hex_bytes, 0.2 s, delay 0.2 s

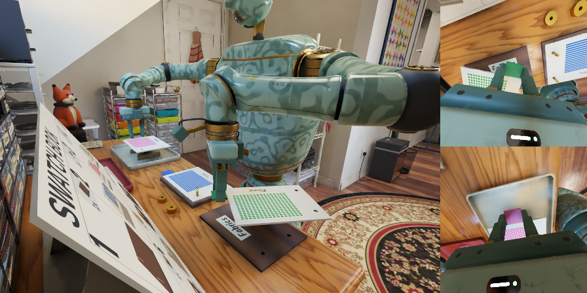R -350 249 911, 0 100 0, 79 0 61, 33. L 3 236 421, -1 100 -1, -14 1 99, 33. Base. Camera 317, 1 31 95, 100 -2 0

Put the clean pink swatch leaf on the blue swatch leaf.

5C9831808800800800FF3800800800800800800FED800800800
